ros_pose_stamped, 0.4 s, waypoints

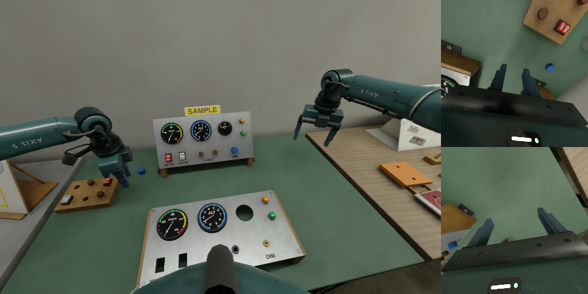R 591 -334 165, -1 0 -100, -39 -92 0, 94. L 448 300 117, 0 0 -100, 94 35 0, 34. Base. Head 0 40. Camera 114 0 528, 77 0 -64, 0 -100 0
right_pose: {position: {x: 0.5913, y: -0.3343, z: 0.1653}, orientation: {x: 0.980, y: -0.198, z: -0.005, w: 0.000}}
right_gripper: {position: 0.0941}
left_pose: {position: {x: 0.4483, y: 0.3002, z: 0.1172}, orientation: {x: 0.569, y: 0.822, z: 0.001, w: 0.002}}
left_gripper: {position: 0.0337}
base: {forward: 0.0000, left: 0.0000, turn_left: 0.000}
head: {pan: -0.002, tilt: 0.698}

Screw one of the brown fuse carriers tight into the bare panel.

right_pose: {position: {x: 0.5913, y: -0.3342, z: 0.1654}, orientation: {x: 0.980, y: -0.198, z: -0.005, w: 0.001}}
left_pose: {position: {x: 0.4863, y: 0.4608, z: 0.0876}, orientation: {x: 0.550, y: 0.835, z: 0.003, w: -0.002}}
base: {forward: 0.0000, left: 0.0001, turn_left: 0.000}
